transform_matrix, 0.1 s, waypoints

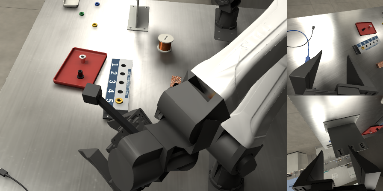R 309 -327 970, 63 31 -71, -29 94 15, 75. L 311 345 961, 60 -37 -71, -44 -89 9, 75. Camera 196 746 1455, 8 -73 -68, -98 -17 7
right matrix: -0.720 -0.292 0.629 0.309 -0.113 0.944 0.310 -0.327 -0.684 0.153 -0.713 0.970; gripper: 0.075
left matrix: 0.670 -0.442 0.597 0.311 -0.262 -0.892 -0.368 0.345 0.695 0.090 -0.713 0.961; gripper: 0.075

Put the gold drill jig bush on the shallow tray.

left matrix: 0.553 -0.607 0.571 0.305 -0.496 -0.790 -0.360 0.325 0.670 -0.084 -0.738 0.971; gripper: 0.070
